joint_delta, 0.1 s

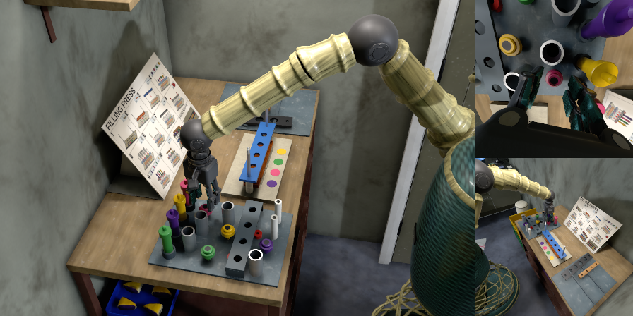R joints 145 -12 15 87 1 -57 -56, 784 35 89, -1 0 -100, 97 -26 -1, 48. Torso joints 475. Camera 405 997 1140, 21 -72 -66, -97 -25 -3

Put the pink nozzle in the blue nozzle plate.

R493500499501499508500500
